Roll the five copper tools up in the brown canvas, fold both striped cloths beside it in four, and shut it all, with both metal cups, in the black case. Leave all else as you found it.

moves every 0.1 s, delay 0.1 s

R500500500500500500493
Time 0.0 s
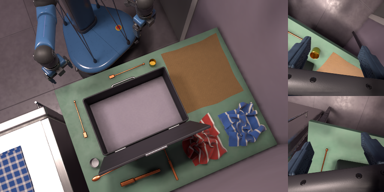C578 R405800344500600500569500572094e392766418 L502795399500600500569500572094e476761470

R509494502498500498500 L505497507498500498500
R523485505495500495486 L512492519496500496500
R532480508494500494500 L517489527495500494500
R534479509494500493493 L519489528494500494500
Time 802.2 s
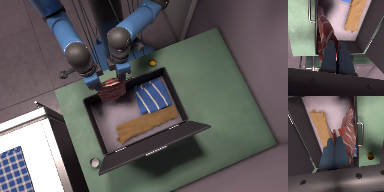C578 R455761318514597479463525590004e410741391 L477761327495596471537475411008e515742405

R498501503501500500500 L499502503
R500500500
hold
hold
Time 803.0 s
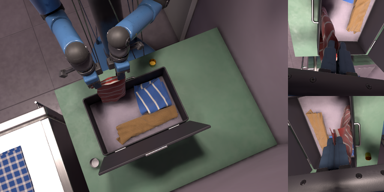C578 R455761318514597480463524590004e409741391 L477761328495596472537475411008e515742406

hold
hold
R503503503 L503503503501500500500
R506506506 L507506506501500501500
R508508507501500501500 L508507507501500501500
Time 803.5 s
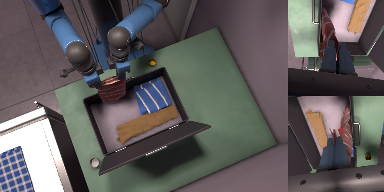C578 R456763320514597480463524590004e408740392 L478763329494596472537476410008e516743407

R508508507 L507507507
R506508502502500500500 L506509502502500500500
R504510496502500501500 L504510496502500501500
R503511493502500501500 L503511493502500501500
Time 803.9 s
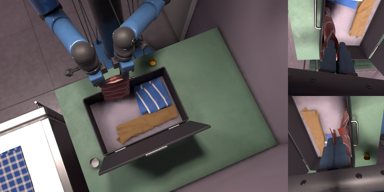C578 R459767321512598482463521590004e408741390 L481767330493596475538479410008e518743410

R503510493502500500500 L503511493502500501500
R503509491502500500500 L504509492502500501500
R504508490502500501500 L505508490
R505508489 L505508489501500500500
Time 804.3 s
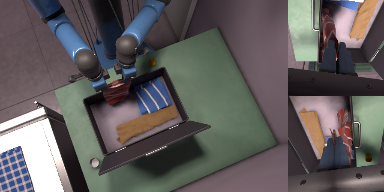C578 R460771317512598485463518591004e411742387 L483771326492597477538482409009e517743408

R505509489501500501500 L505509489502500500500
R505509489 L504509489
R504508488501500500500 L504509488501500501500
R504509488502500500500 L505509488502500501500
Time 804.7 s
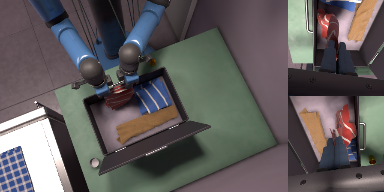C578 R462775311511599487462516591004e414742383 L485775321491598480538484409009e516742404

R505510489502500501500 L505510489502500501500
R505510488502500501500 L505510488502500501500
R505510488502500501500 L505510488
R505510488502500501500 L505510488502500501500
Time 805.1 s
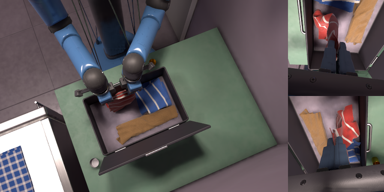C578 R464780306509599490462512592004e418743377 L487780315490598483538488408009e516742400

R504510488502500501500 L504511488502500501500
R504511488502500501500 L504511488502500501500
R504510488502500501500 L504510489502500501500
R504510489 L504510489
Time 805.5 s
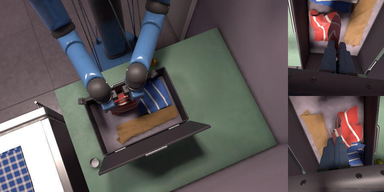C578 R466785301508600494462509592004e421743371 L489785310488598486538491408009e515741395

R504511489502500500500 L504510489502500500500
R504511489502500501500 L504511489502500501500
R504511488502500501500 L504511488502500501500
R504512487502500501500 L505513487502500501500
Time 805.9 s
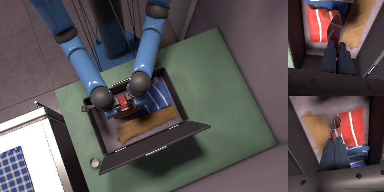C578 R468790295507600497462505592004e425742366 L490790305487599489538495408009e515739389

R504514486502500501500 L505514486502500501500
R505515486 L505515486
R504514487501500501500 L504514487501499500500
R502508492 L503508493501500500500
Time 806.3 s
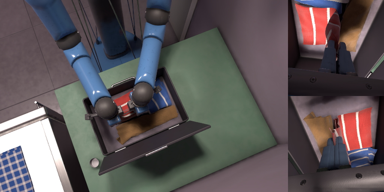C578 R470797289505600500462502592004e428741359 L493797299486599492538498408009e514737382

hold
hold
hold
hold
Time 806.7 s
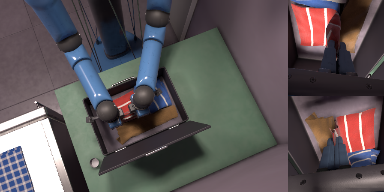C578 R470797289505600500462502592004e428741359 L493797298486599492538498408009e514737382

L500500500
hold
R500503499501500500500 L500503499
R501508498 L501508498501500501500
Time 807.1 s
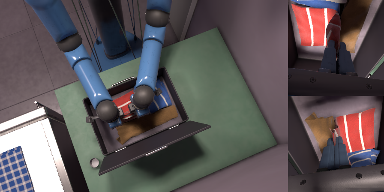C578 R470798288505600500462502592004e429741358 L493798298486599492538498408009e514737381

R501511497501500500500 L501511497
R502511496 L501511496501499500500
R501511499501500501500 L501512499502500500500
R498512504502500501500 L499512503502500501500
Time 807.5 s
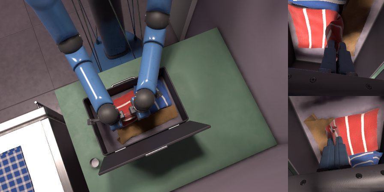C578 R471803287504600502462500592004e430741356 L493803297486599494538500408009e514736379

R497511506502500501500 L497511506502500501500
R497511508502500501500 L497511508502500501500
R496510509502500500500 L496510509502500501500
R495509511503500500500 L496509511503500500500
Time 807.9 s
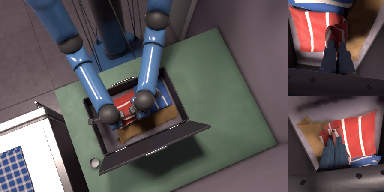C578 R469808291503600505462496592004e429741357 L492808300484599497538504408009e514736379

R495508512503500500500 L495508512503500500500
R496507512504500500500 L495507512504500500500
R495508512504500501500 L495508513504500501500
R494509512504500501500 L494509512504500501500
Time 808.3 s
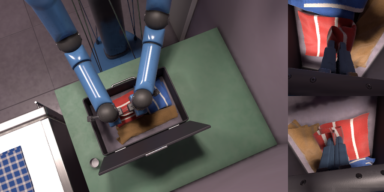C578 R467812296503599511462491592004e428741359 L490812305484599503538509408009e514736380

R494510512505500501500 L494511513505500501500
R494510512505500501500 L495510512505500501500
R495510511504500500500 L495510511504500500500
R496512511504501500500 L495511510504501500500
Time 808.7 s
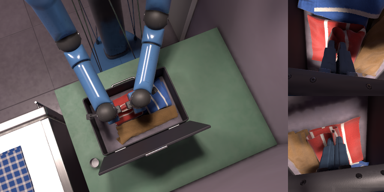C578 R465817301502598518462484591004e427741360 L487817310483598509538516409009e513736380

R496512510504501500500 L496512510504501500500
R496511509503500500500 L496512510503500500500
R496512509503500501500 L496513510503500501500
R495514511504500502500 L496514511504500502500
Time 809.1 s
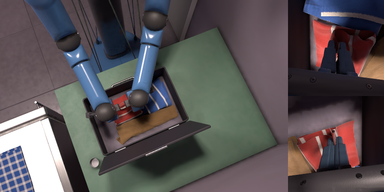C578 R463822306501597523463479590004e427741360 L485822315482597515537521410009e512736379

R497511508503500501500 L497511508503500501500
R499505503
L500500501501500500500
hold
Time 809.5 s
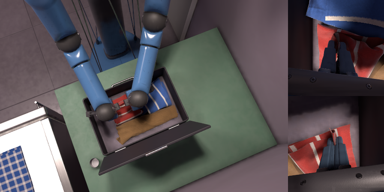C578 R462825308501597526463476590004e427741359 L485825317481597518537524410009e512735377

hold
R499500501501500501510 L500500501500500500510
R499501503503500502500 L499501503502500501505
R498501505504500503512 L498502505505500502507
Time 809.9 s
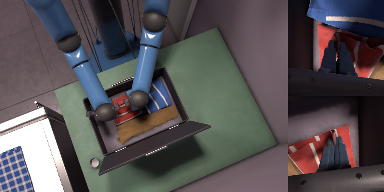C578 R462825308499596528463474589004e428741358 L484825318480596519537526411012e512735377

R498501505504499503500 L498501504505500502500
R498501504504499502500 L498500503504500502500
R499501503503500502500 L498501504503500502500
R499500504503500502500 L498501504503500501500
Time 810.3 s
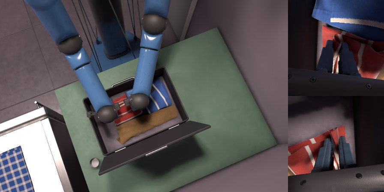C578 R461826310495594533464468587016e429741356 L484826319478594526536533413016e511733373

R497500506503500501500 L498500505503500501500
R497500507503500501500 L497499506504500502500
R497500507504500502500 L497500508504500502500
R497500507504500502500 L497500507503500501500
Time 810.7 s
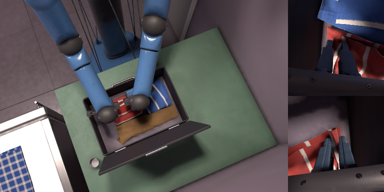C578 R460826313493592538465462586016e430740355 L482826322475592531535538415016e511732372

R497500507504500501500 L497500508504500501500
R497500507504500501500 L497500508504500502500
R497500507504500502500 L497500507503500502500
R497498507 L498498506503500501500
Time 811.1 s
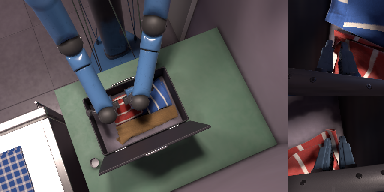C578 R459826316491590544466456583016e430740354 L481826325473590536534543417016e511732371

R499491503 L499491502501500500500
R501483498498500499500 L500484498498500499500
R502480496497500499500 L502480497497500499500
R502479496497500499503 L502479496497500499503
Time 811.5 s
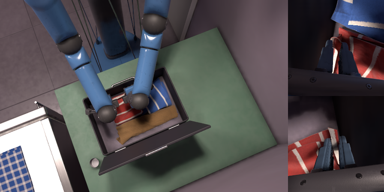C578 R459820316492591542465458584016e428741358 L481820325474590534535542416016e512734376

R503475495494500497500 L503475494494500497500
R503470493491500496506 L503470493491500496506
R503467493489500496500 L503467493489500496500
R503467493489500495500 L503467493489500495500
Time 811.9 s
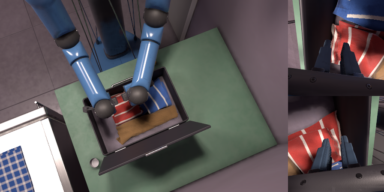C578 R460807313497595530463471589022e424742365 L483808322479595522537529412022e513738386

R503467493489500495500 L503467493489500495500
R503470493490500496500 L503470493490500496500
R502482495494500498500 L502482495494500497500
R501494498498500499503 L501494498498500499503
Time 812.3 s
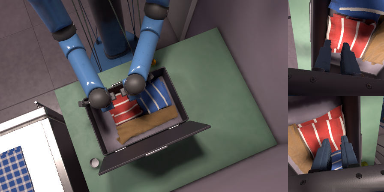C578 R461795310502599516462486592022e422743371 L484795319485598509538514409022e514740391

hold
hold
hold
R500500500
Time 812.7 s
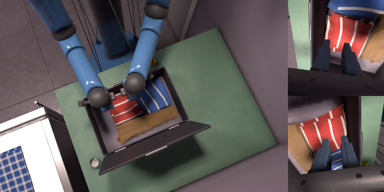C578 R461795310503599516462486592025e422743371 L484795319485598508538514409025e514740391

hold
hold
hold
R494498490499500500500 L505497507499494500503
R487495481498500500506 L510494514498487500506
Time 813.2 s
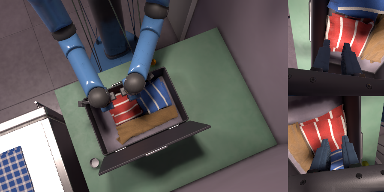C578 R461795309503599516462487592025e422743370 L484795319485598508539514409025e514740393

R485494478498500500500 L512494517498485500500
R485494478498500499509 L512494517498485500507
R485494478498500499500 L512494517498485500500
R485494477497500500505 L512494516498485500504
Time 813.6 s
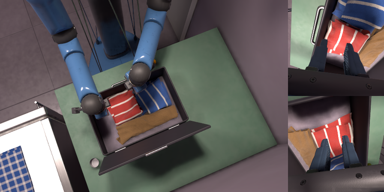C578 R454793299504599513462490592034e423742365 L489792327484599501559511420034e518742405

R485495477497500500500 L512494516498485499500
R485495477498500500503 L512494516498485499503
R484494478498500500500 L512494517497485500500
R485494478497500500504 L512494517497485500504
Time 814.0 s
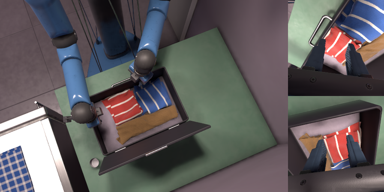C578 R447790289504599510462493592041e424742359 L495790334485599494576508436041e521743417

R485494478497500500500 L512494517498485500500
R486494477497500500504 L512494517498485500504
R488495477 L512495517498486499500
R490495477499500500503 L511497517498486499504
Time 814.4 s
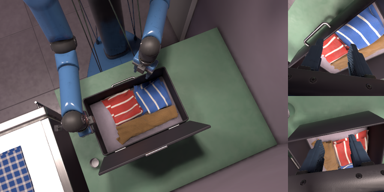C578 R441788279505600506462497592049e424740352 L500787342487598486589505455049e523742429

R491495477499500500500 L509499517497486499500
R492495477498500500504 L509499517497486499503
R492495476 L510498518498486499500
R491495476498500500504 L510498518498486499504
